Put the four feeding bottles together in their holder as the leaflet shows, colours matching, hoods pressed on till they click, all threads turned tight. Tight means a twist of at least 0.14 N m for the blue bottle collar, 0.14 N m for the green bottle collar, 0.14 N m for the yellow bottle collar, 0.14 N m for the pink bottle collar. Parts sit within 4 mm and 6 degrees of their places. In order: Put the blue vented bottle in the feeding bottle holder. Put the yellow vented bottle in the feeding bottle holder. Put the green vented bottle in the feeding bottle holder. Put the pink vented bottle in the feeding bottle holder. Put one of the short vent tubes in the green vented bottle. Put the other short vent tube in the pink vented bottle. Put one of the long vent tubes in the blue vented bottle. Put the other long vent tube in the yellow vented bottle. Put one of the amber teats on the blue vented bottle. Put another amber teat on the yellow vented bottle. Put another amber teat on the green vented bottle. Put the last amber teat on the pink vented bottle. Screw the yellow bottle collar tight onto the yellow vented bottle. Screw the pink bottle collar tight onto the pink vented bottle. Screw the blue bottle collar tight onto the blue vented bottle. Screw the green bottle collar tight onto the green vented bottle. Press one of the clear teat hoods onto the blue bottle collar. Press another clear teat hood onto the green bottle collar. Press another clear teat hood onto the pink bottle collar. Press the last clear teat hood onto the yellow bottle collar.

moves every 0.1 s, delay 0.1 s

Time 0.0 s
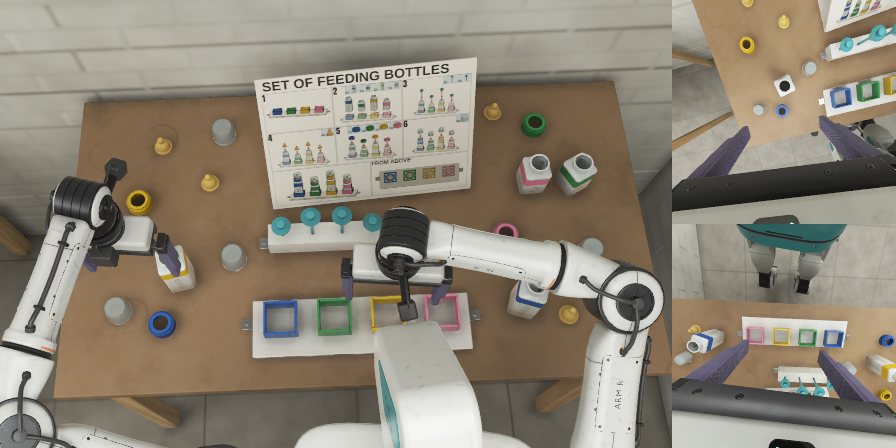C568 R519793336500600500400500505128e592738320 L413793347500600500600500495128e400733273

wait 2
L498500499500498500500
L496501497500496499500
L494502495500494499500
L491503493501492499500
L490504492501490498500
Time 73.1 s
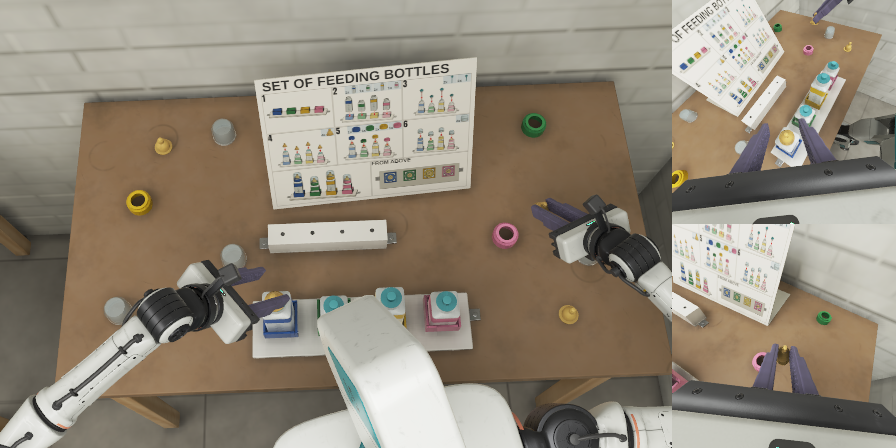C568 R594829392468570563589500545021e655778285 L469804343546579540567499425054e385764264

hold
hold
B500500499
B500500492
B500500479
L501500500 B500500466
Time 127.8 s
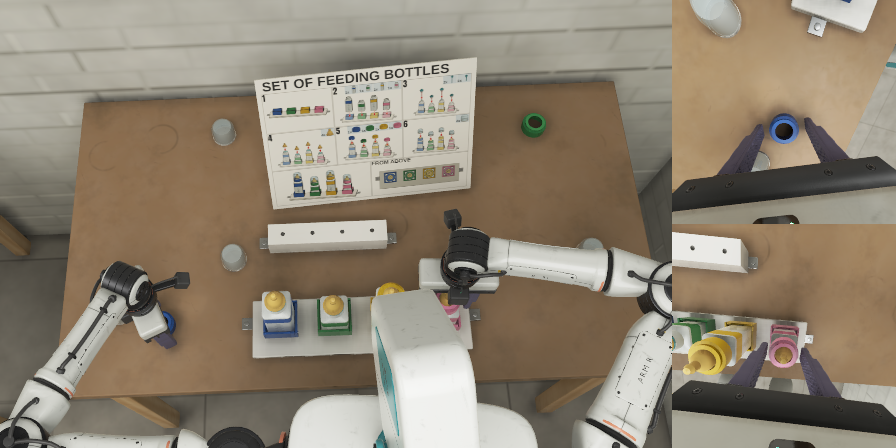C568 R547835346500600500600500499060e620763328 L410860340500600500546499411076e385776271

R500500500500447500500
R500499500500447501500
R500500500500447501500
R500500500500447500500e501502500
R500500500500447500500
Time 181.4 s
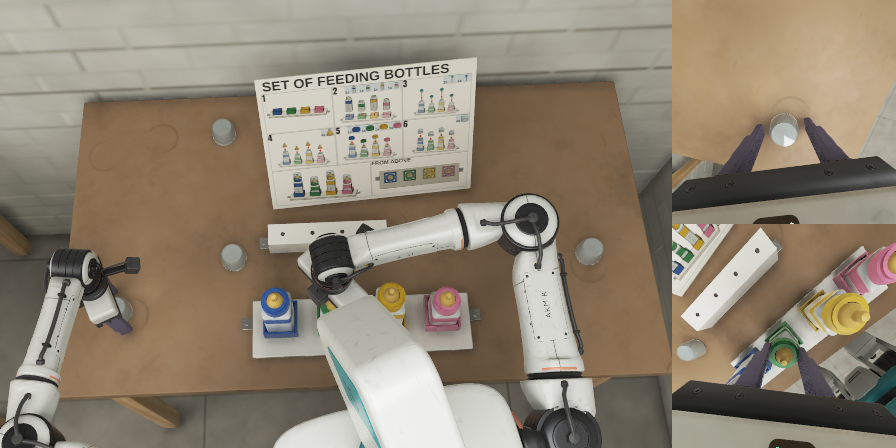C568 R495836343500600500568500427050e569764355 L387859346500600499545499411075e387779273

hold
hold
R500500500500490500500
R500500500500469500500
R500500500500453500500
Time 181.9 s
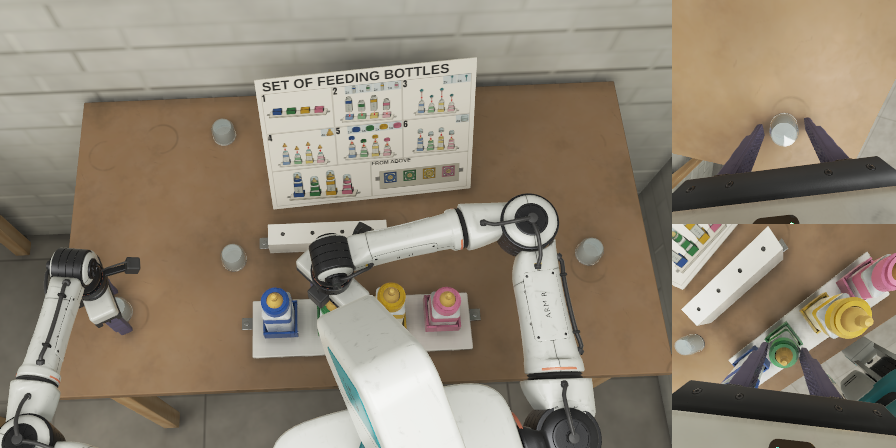C568 R495836343500600500577500437060e569764355 L387859346500600499545499411075e387779273

R500500500500448500500
R500500500500447500500
R500500500500447500500
R500500500500447500500
R500500500500447500500
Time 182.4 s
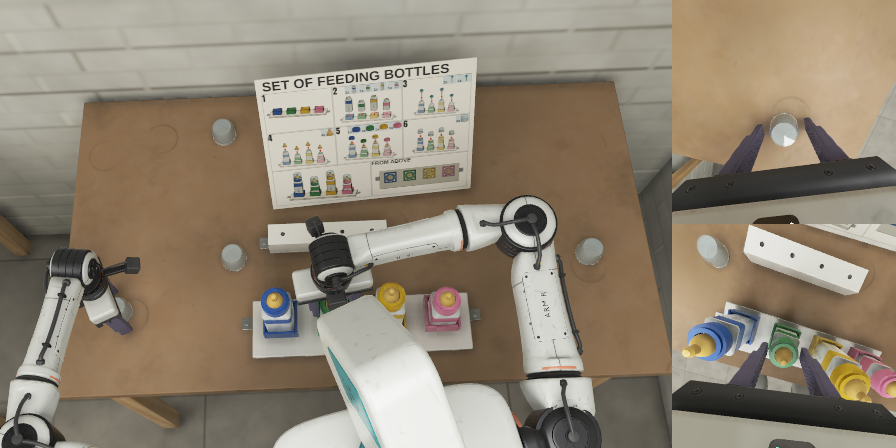C568 R495836343500600500595500531060e569767355 L387859346500600499545499411075e387779273

R500500500500447500500
R500500500500448500500
R500500500500448500500
R500500500500447500500
R500500500500447501500
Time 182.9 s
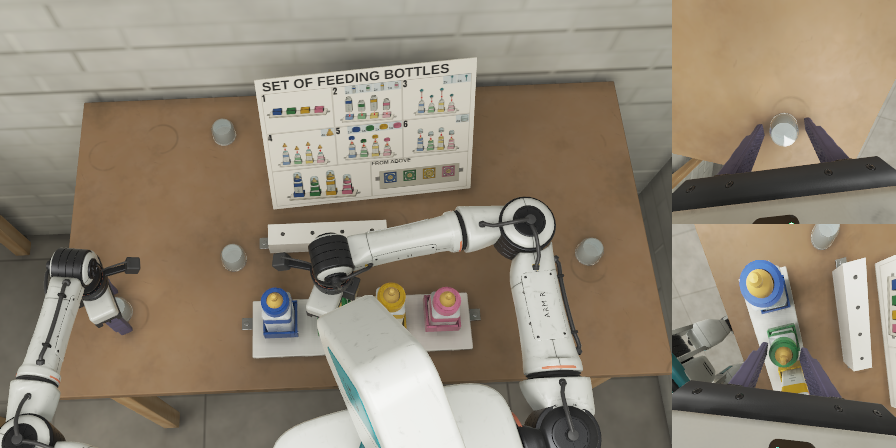C568 R495836343500600500523500597060e569769356 L387859346500600499545499411075e387779273

R500500500500447501500
R500500500500447500500
R500500500500448500500
R500500500500448500500
R500500500500447500500
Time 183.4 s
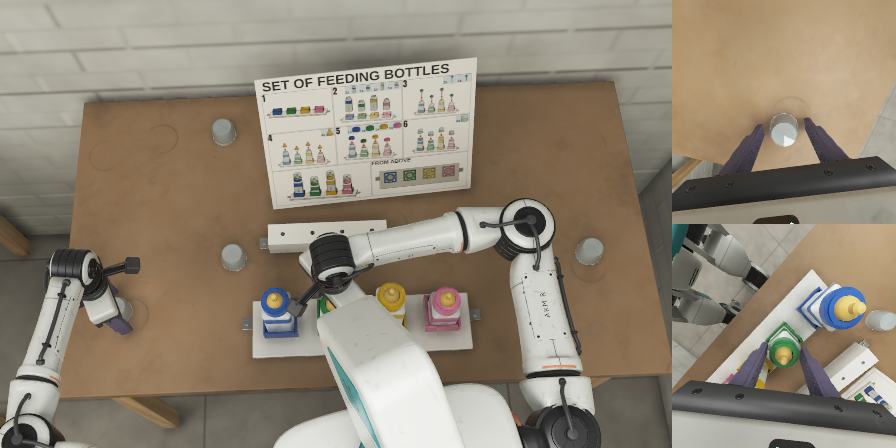C568 R495836343499600500429500571060e569771356 L387859346500600499545499411075e387779273

R500500500500447500500
R500500500501447500500e500499500
R500500500501447500500
R500500500500448500500
R500500500500458500500
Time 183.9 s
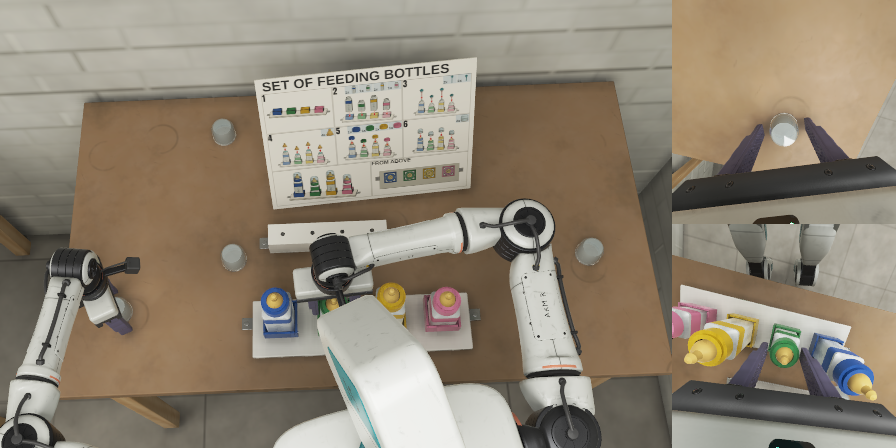C568 R495836343500600500403500476060e569771356 L387859346500600499545499411075e387779273

R500500500500479500500
hold
hold
R500500500500500500484
hold
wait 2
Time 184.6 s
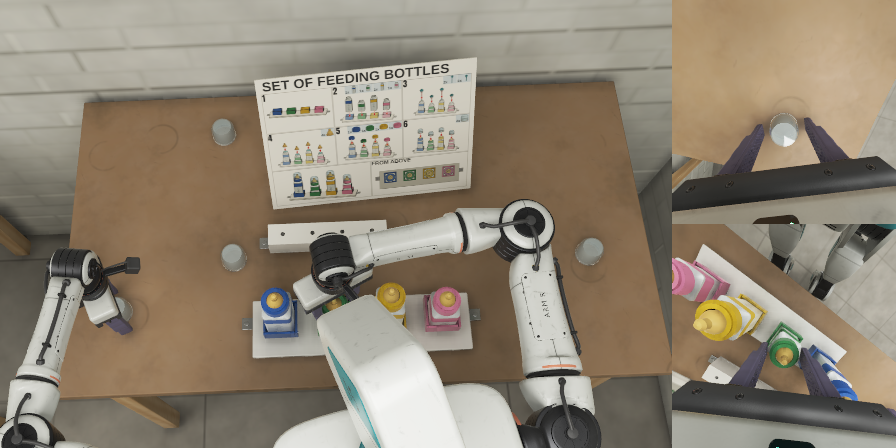C568 R495836343500600500414499449060e569772356 L387859346500600499545499411075e387779273

hold
hold
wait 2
R500501500500521499490
R500501500500542499500
R500501500500548500500
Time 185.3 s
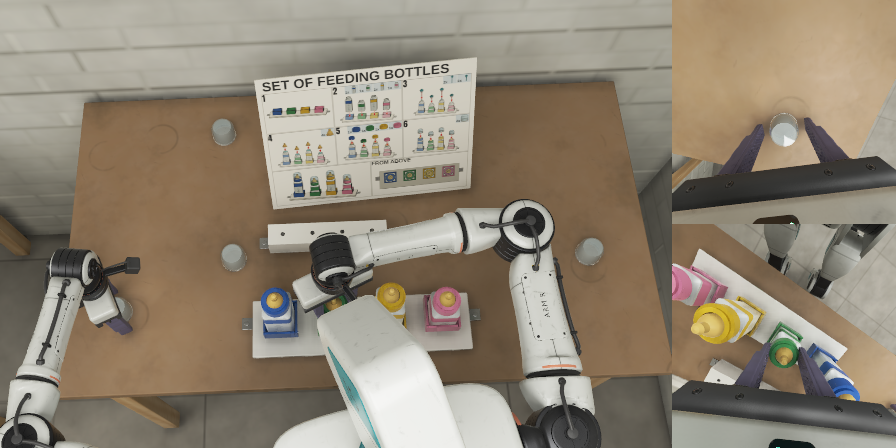C568 R495836343500600500408500461050e569772356 L387859346500600499545499411075e387779273

R501501500500548500500
R501501500500549500500
R500501500500549500500
R500501500500549500500e501496500
R501501500499549500500
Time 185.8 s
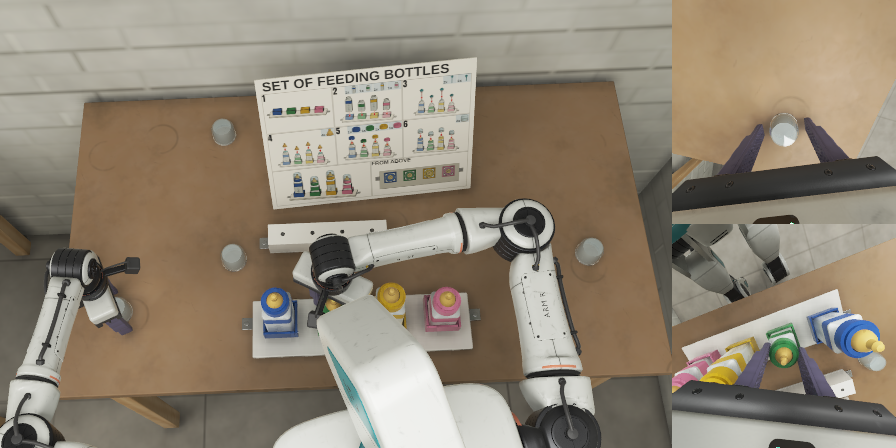C568 R495836343499600500414499552050e569771356 L387859346500600499545499411075e387779273

R501501500499548500500
R500501500500548499500
R500501500500549499500
R501501500500549500500
R501501500500548500500
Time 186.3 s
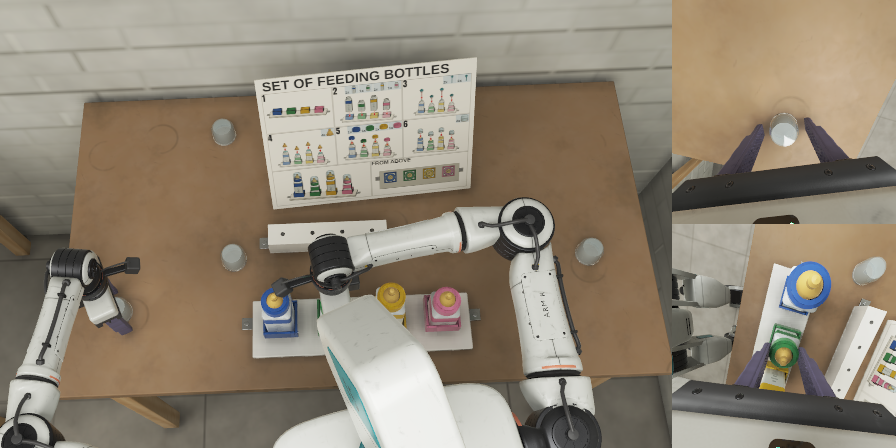C568 R495836343500600500491500600050e569770356 L387859346500600499545499411075e387779273

R501501500499548500500
R500501500499549500500e499493499
R500501500500549500500
R500501500500549500500
R500501500500546500500
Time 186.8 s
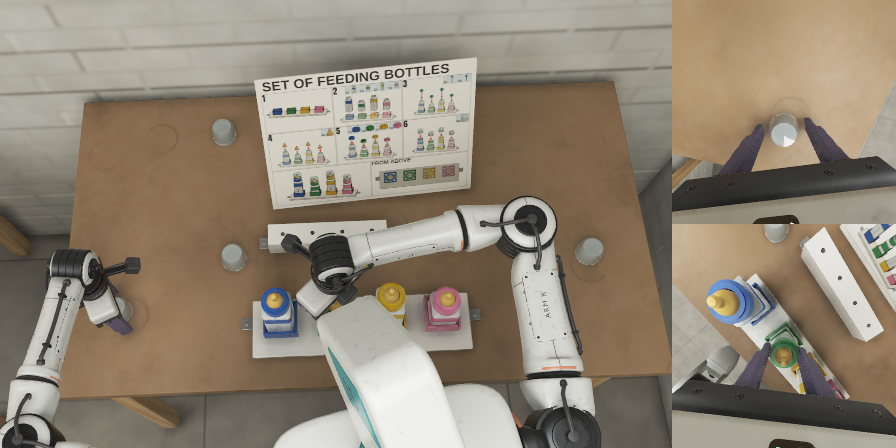C568 R495836343500600500575500566050e569767355 L387859346500600499545499411075e387779273

R500501500500535500500
R500501499500523500500
R500500499500518500500
R500500500499518500500
R500501500499518500500
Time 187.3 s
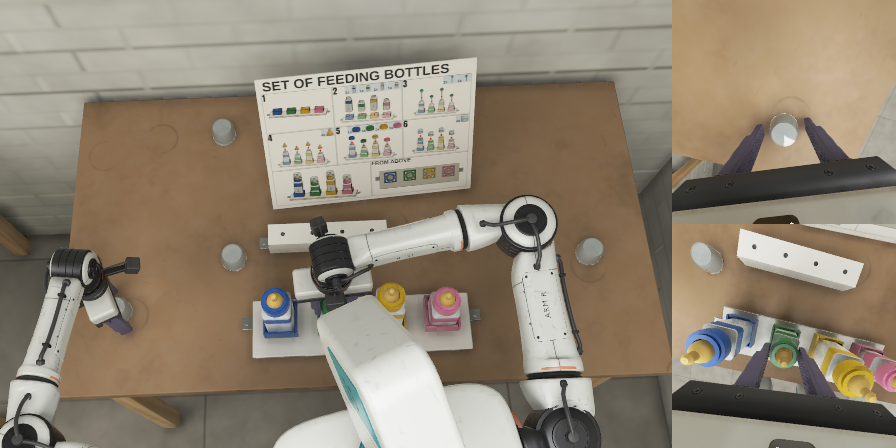C568 R495836343500600500599500511050e569766355 L387859346500600499545499411075e387779273

R500501500500518500500
R500500499500518500500
R500500500500500500500
hold
hold
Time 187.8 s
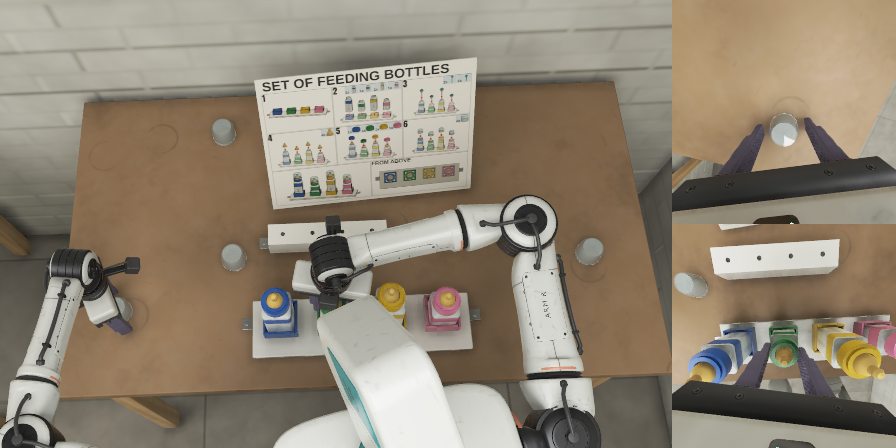C568 R495836343500600500599500489050e569766355 L387859346500600499545499411075e387779273

hold
hold
R500500500500500500525 L500500500500500500463
hold
hold
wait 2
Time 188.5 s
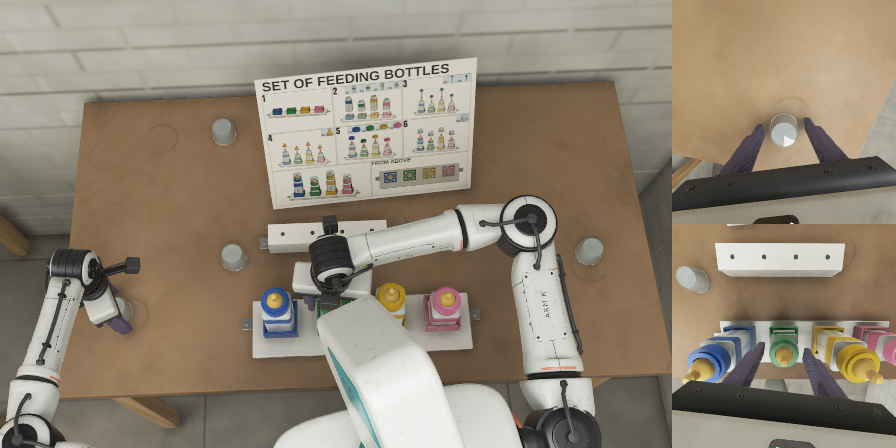C568 R495836343500600500600500491071e569766355 L387859346500600499545499411074e387779273

hold
hold
R500491500 L500496500
R500477500 L500489500
R500463500 L500480500
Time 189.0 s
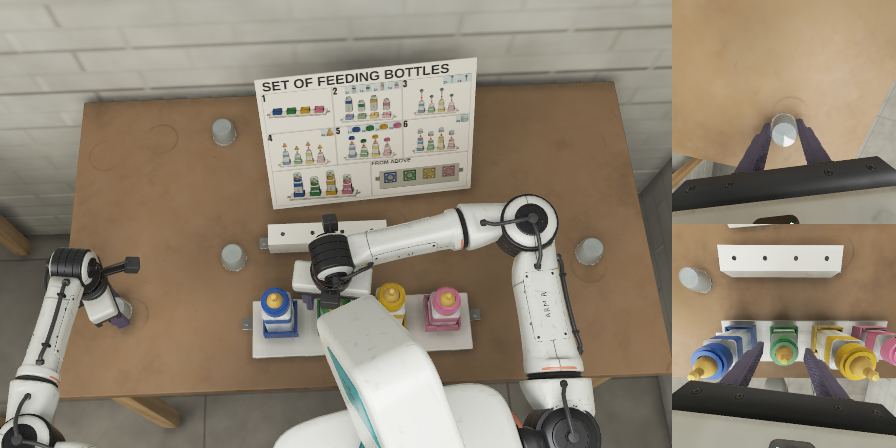C568 R495833343500600500600500491075e569765355 L387858346500600499545499411047e387779273

R500454500 L500473500
R500450500 L500470500
R500450500 L500470500
R500457500 L500474501500500500500
R500468500 L500480501
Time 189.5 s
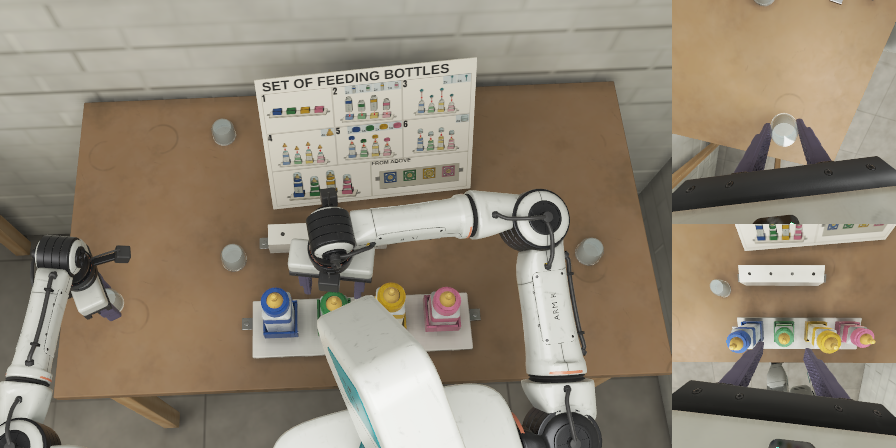C568 R495807343500600500600500491075e569753353 L387843346500600500545500411047e386775271

R500481500 L500488501
R500492500 L500495500
R500499500
hold
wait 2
B500500499
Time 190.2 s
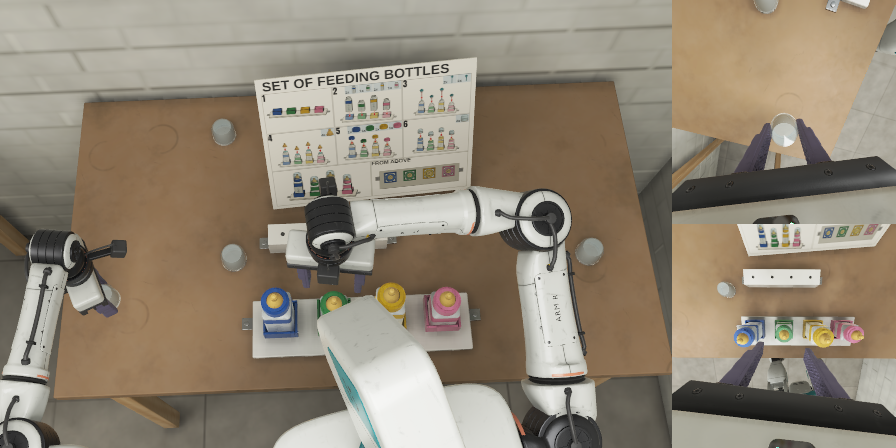C568 R495800343500600500600500491075e568748351 L387838346500600500545500411047e386774272

B500500490
B500500475
L502500501 B500500458
R502500501 B500500446
L501500501 B500500438
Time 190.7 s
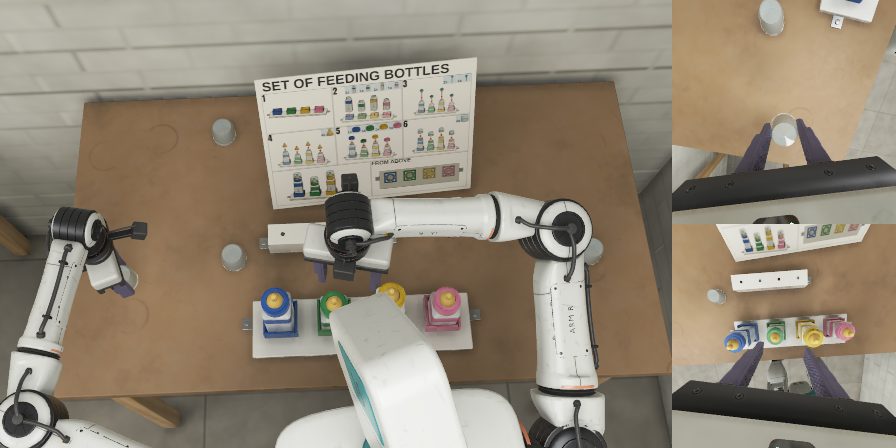C568 R504800345500600500598500481075e575748347 L397838359500600500536500407047e388774281

L500500501 B500500434
B500500435
B500500440
L500500499501500500500 B500500450
L499500499 B500500464
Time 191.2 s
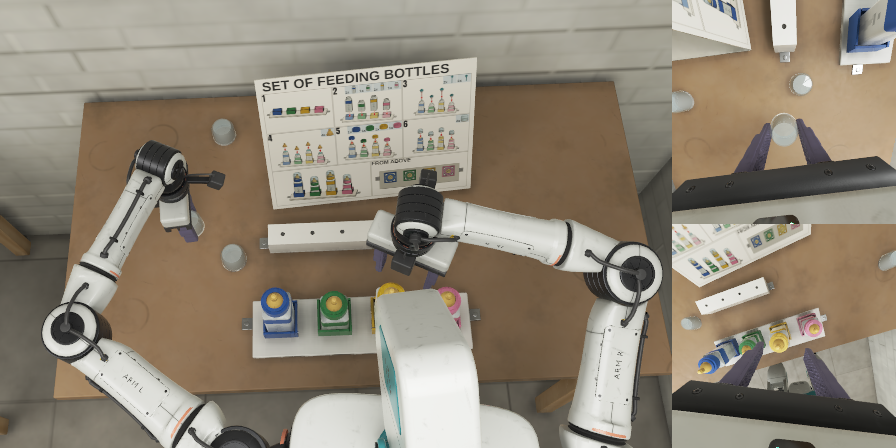C568 R527800347500600500591500458075e597748331 L427838386500600499513499401047e400774314

B500500480
R499500500
R498500500 L499500499
L499500499
hold
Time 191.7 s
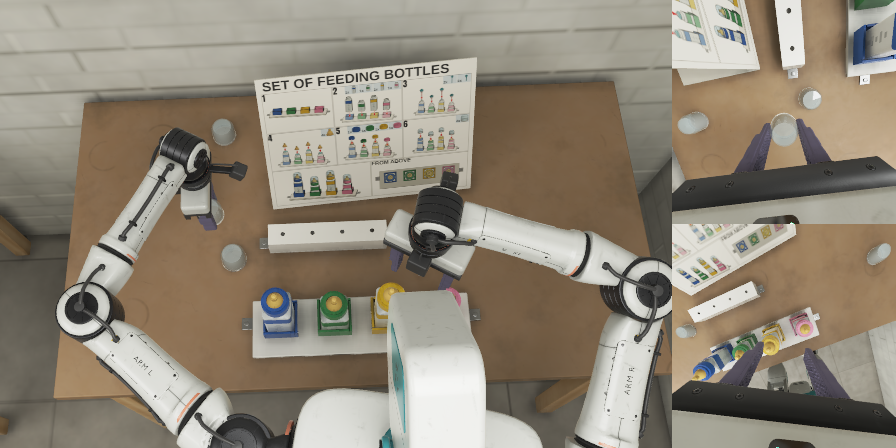C568 R531800346500600500589500454075e602748326 L433838391500600500508500400047e404774322

hold
L502488498
L505475493
L512466482500499500500
L519464472500498500500
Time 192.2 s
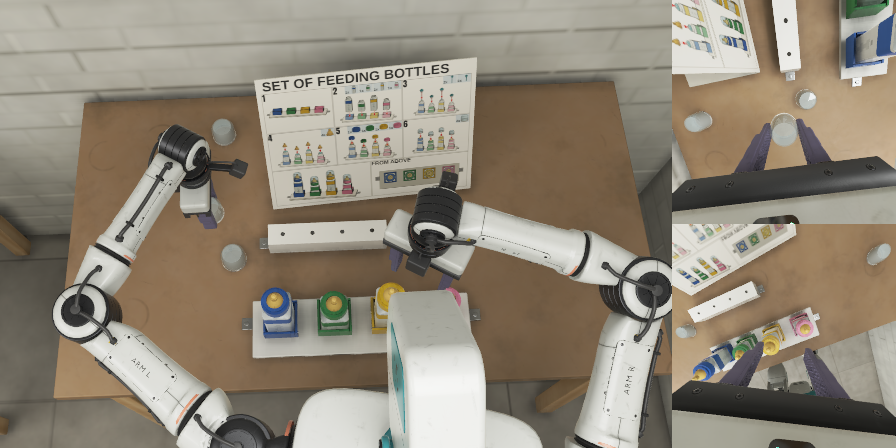C568 R532800347500600500589500454075e602748326 L435831388500600501508501400047e403772321

L525467465499497500500
L529471460499496500500
L531474458499496500500
L530476457498497499500
L531477457498497499500e500489498
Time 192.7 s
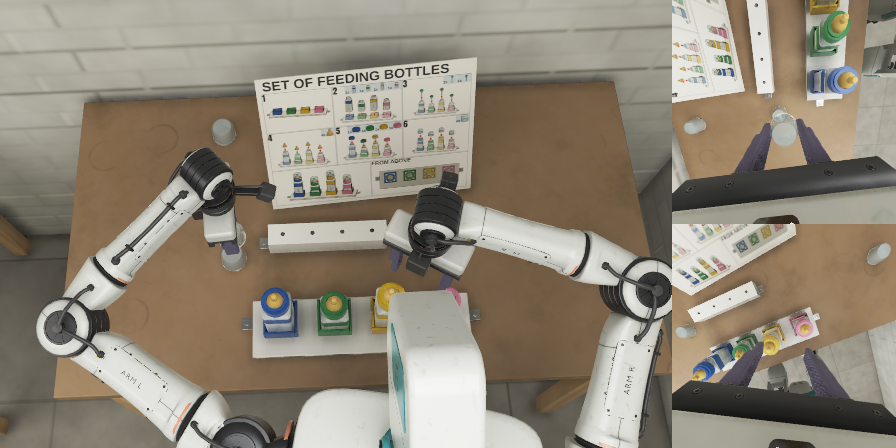C568 R532800347500600500589500454075e602748326 L448816370499600502514502401047e400769316

L532479457498496499500
L532484456499496500500
L530491458499497500500
L522504469
L513515482498499499500
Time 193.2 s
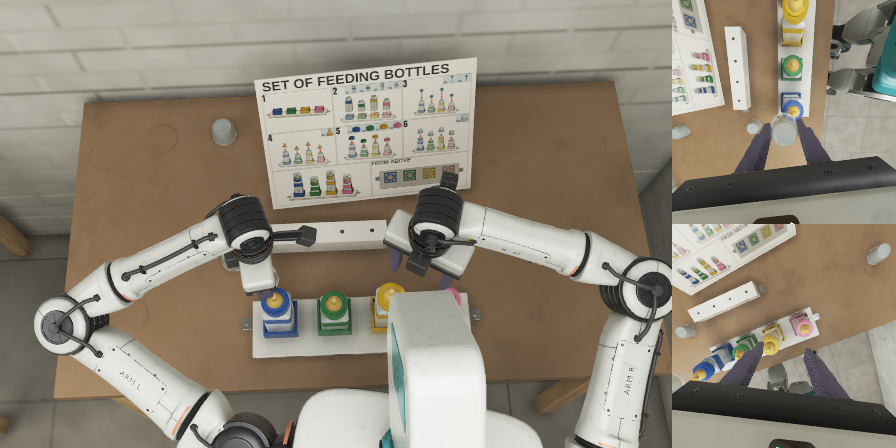C568 R532800346500600500589500454075e602748326 L466806345499600502520502402047e401763316

L506513492
hold
hold
L500500500
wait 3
L500508500
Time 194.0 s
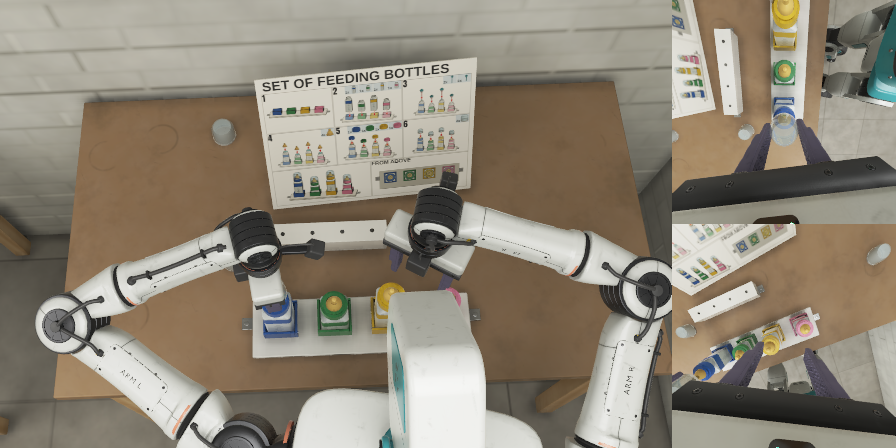C568 R532800347500600500589500454075e602748326 L468810342500600500521500402047e401764317

L500516500
L500519500
L500519500
L500516500
L500512500
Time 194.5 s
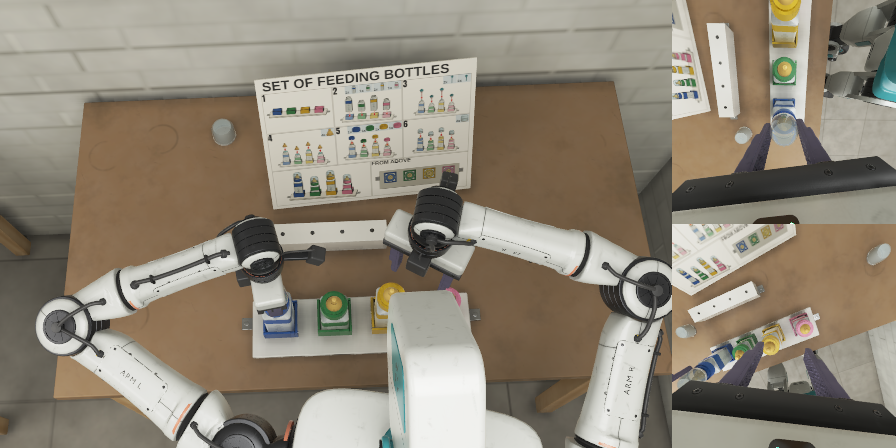C568 R532800347500600500589500454075e602748326 L468818342500600500521500402047e400767316

L500508500
L500507500
hold
hold
L500503500
L500501500
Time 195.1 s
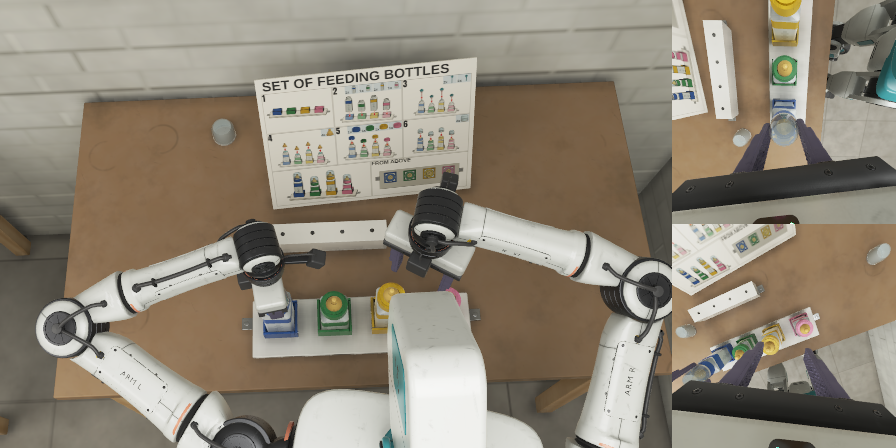C568 R532800346500600500589500454075e602748326 L468821342500600500521500402048e400768316

L500500500
hold
hold
L500500500500500500526
hold
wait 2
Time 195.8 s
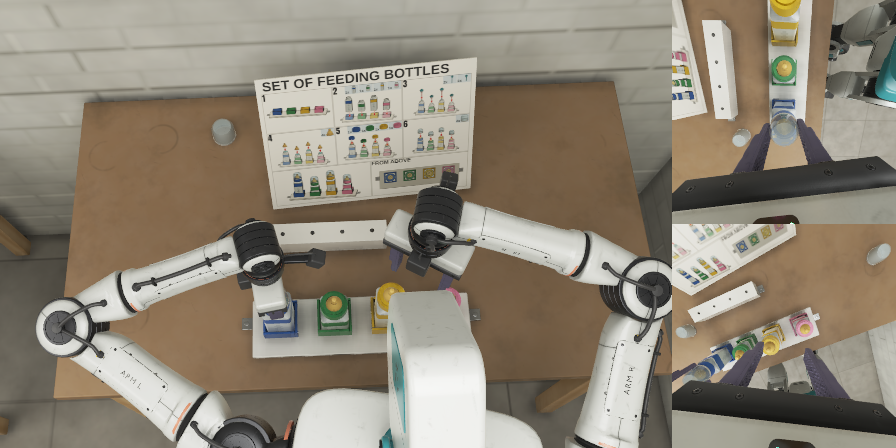C568 R532800347500600500589500454075e602748326 L468821342500600499521499402048e400768316

hold
hold
L500497501
L499482501e501491500
L497466504e503487502
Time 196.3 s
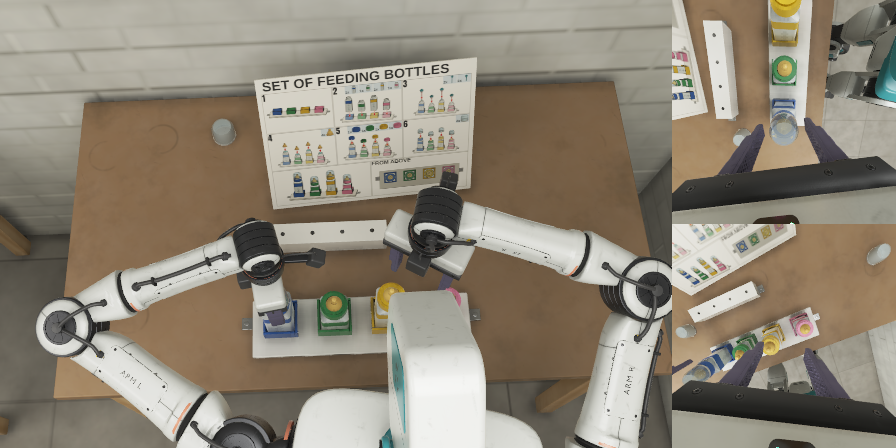C568 R532800347500600500589500454075e602748326 L468820342500600500521500402074e400768316

L487462517e501489500
L476467531
L468484541
L465503546
L465520545501500501500
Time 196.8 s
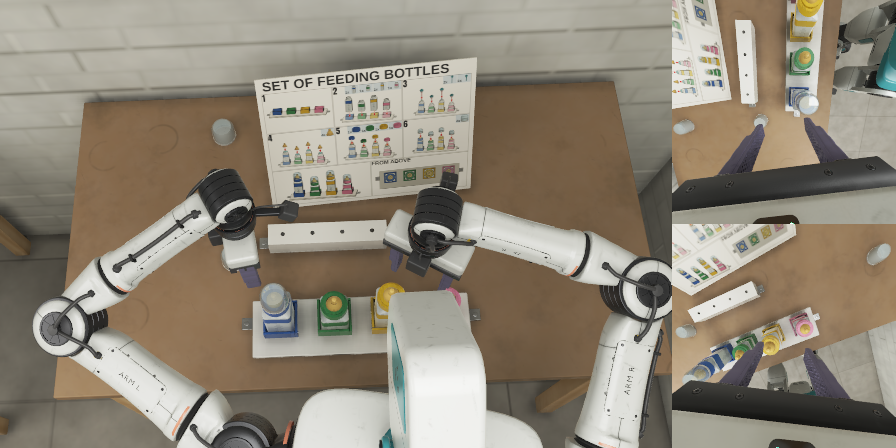C568 R532800346500600500589500454075e602748326 L457804357501600499521499402074e400764316

L468532541
L474545533
L482554523
L490560512e496513495
L496560505
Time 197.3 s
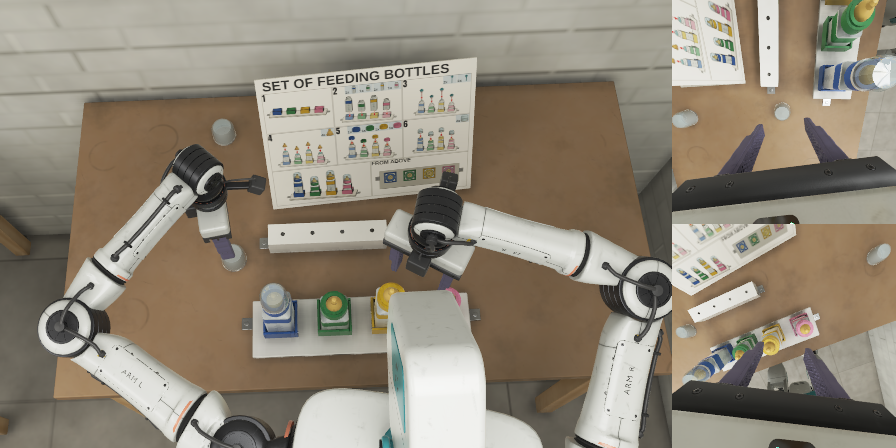C568 R532800347500600500589500454075e602748326 L444823374500600499521499402074e399771316

L499550501
L500537500
L500520500
L500507499
hold
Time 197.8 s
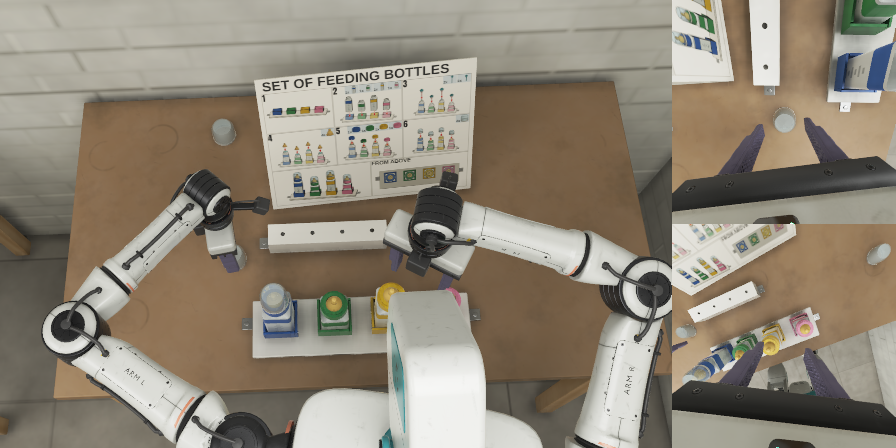C568 R532800347500600500589500454075e602748326 L443847375500600500521500402074e399776315

L500500500
hold
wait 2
L500508500
L500516500
L500520500
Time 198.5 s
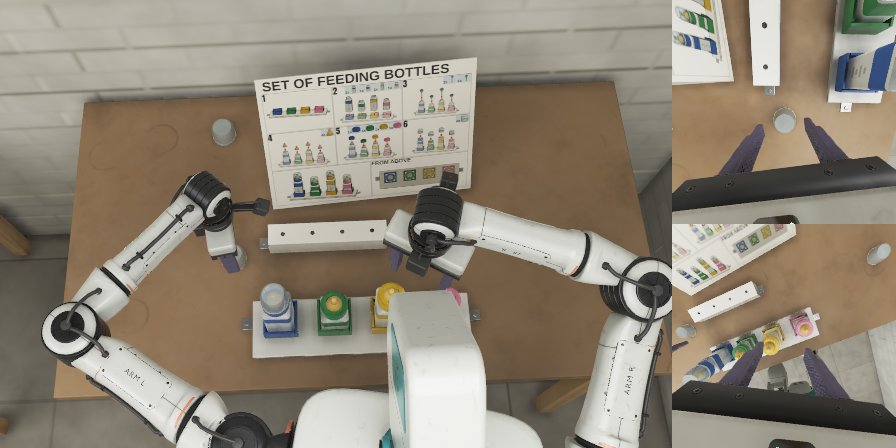C568 R532800346500600500589500454075e602748326 L443848375500600500521500402074e398777314

L500521500
L500519500
L500516499
L500509500
hold
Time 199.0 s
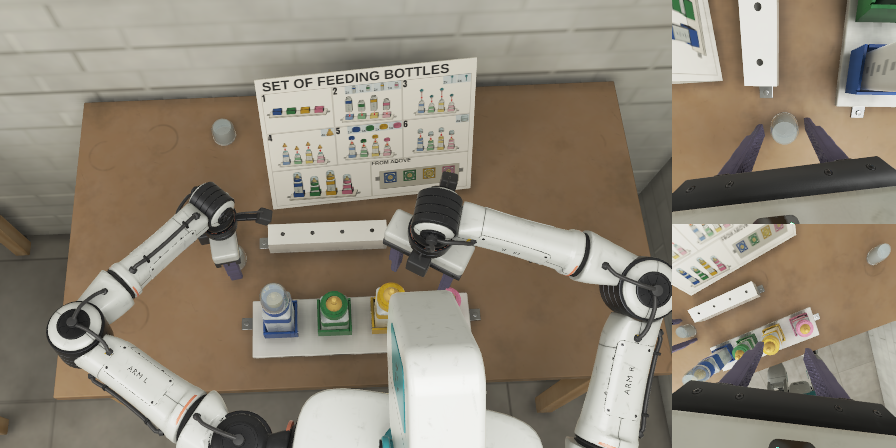C568 R532800347500600500589500454075e602748326 L443858375500600500521500402074e399779315

hold
L500500500501500500464
hold
hold
hold
